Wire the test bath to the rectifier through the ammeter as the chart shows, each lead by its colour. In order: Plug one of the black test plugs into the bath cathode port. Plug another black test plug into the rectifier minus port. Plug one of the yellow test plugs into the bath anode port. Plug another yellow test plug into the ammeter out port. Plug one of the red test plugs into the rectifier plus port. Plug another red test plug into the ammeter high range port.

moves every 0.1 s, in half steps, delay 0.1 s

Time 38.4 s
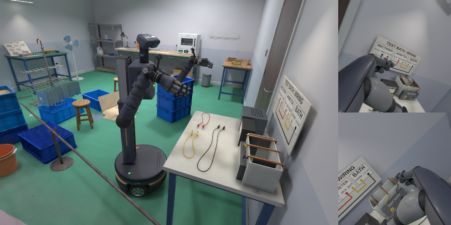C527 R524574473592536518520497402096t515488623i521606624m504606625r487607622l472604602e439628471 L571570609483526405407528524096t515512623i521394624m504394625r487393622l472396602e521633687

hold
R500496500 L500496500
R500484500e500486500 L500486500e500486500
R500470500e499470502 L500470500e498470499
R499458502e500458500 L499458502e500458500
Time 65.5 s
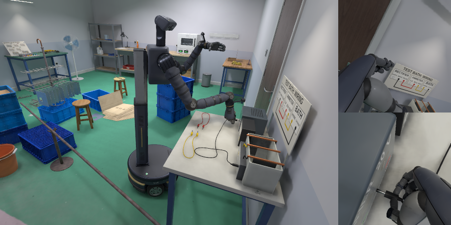C527 R639669561553574541470562428001t518535606i518557608m507545564r490543557l478542552e545627540 L599539633499526404404528508096t515512623i521394624m504394625r487393622l472396602e537602702

R523500491m500500499l500500499
R524498489
R530500487
R534500484
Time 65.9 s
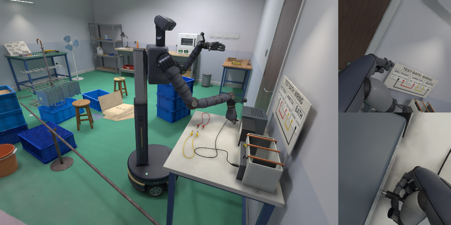C527 R641669560552575541469562428001t516536605i518558608m507545563r490543556l478542551e548625540 L598539633499526404404528508096t515512623i521394624m504394625r487393622l472396602e537602702

R530500487
R521500490
R521500490
hold
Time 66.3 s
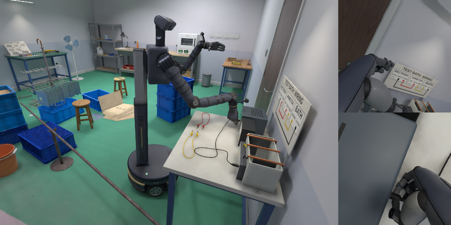C527 R644669559552575541469562428000t515536605i518557608m507545563r490543556l478542551e549624541 L598539634499526404404528508096t515512623i521394624m504394625r487393622l472396602e537602702

hold
R511500495
R503500499
R496500502
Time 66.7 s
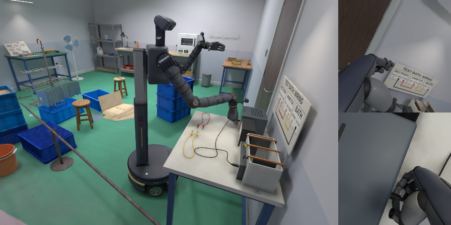C527 R644669559553574541469562428000t515536605i518557608m507545563r490543556l478542551e548625541 L599539633499526404404528508096t515512623i521394624m504394625r487393622l472396602e537602702

R492500504
R493500503
R493500503
hold
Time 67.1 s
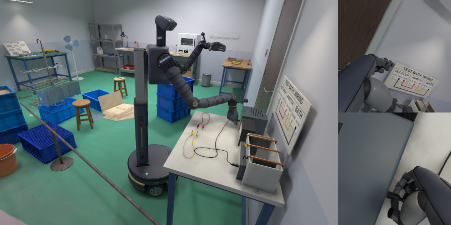C527 R643669559553574541470562428001t517535606i519557608m507545563r490543556l478542551e548625541 L599539633499527404404527508096t515512623i521394624m504394625r487393622l472396602e537602702

hold
R496500502t503518489i504482488
R499500502t501506497i501493497
Rt500499500i500501500
R497498501t500498500i500502500
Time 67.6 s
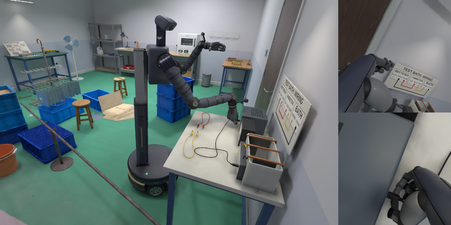C527 R643668559553574541470562428002t517535606i518558608m507545563r490543556l478542551e548625541 L599539633499527404404528508096t515512623i521394624m504394625r487393622l472396602e537602702

R482484498t500496501i500503499
R461466491499498497500t500495501i500503499e469516475
R442460483495492497500t500496500i499506499m500499505r500499502l500498504e454522457
R430466475491482496500i499505500m500498507r500498506l500499503
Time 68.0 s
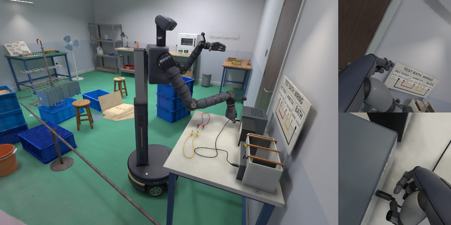C527 R635663557553574541472561426009t516530607i518562607m507544564r490543557l478541552e542628535 L599539633499526404404527508096t515512623i521394624m504394625r487393622l472396602e537601702

R430480468489474498500t501499499m500499509r500499504l501498506
R434492466488468499500t501500500l501499504
R437498465487466501500m499501504r500500502l500500503
R437500465486466500500l500500502
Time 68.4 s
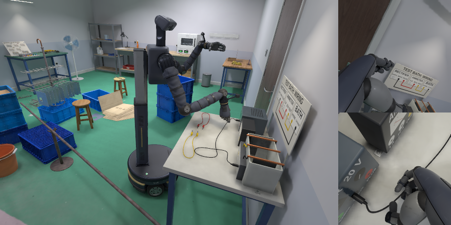C527 R620660550544578545491554416011t517529606i517565608m507543572r490541561l478539557e529631523 L599539633499526404404527508096t515512623i521394624m504394625r487393622l472396602e537601702

R437500465486466500500m500500502r500500502e445492430
R437500465487466501500m500500501r500500502e447484429
R437500465487466501500r500500502l501500501
R438500466488466499500r500500502l501500501
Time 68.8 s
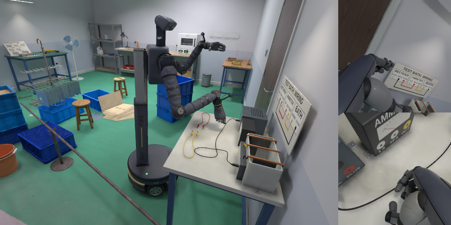C527 R606660542532583547514545412011t517529606i517566608m506543574r490541564l478539559e517629508 L599539633499527404404528508096t515512623i521394624m504394625r487393622l472396602e537601702

R438500466488466499500
R437498465488466497500r500499501
R437498465487466494500r500499501
R437500465489466495500e433444434
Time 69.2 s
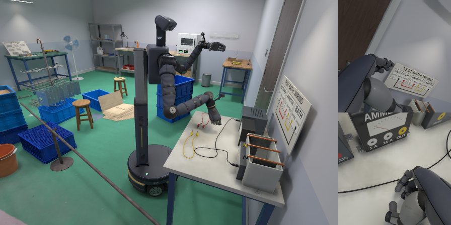C527 R591660534522586545538536414011t517529606i517566608m506544574r490540565l479539559e502621494 L599539633499526404404528508096t515512623i521394624m504394625r487393622l472396602e537601702

R437500465490466493500e432434436
R438500466488468492500e429428444
R437500468488468492500e427426454
R438500466491466492500
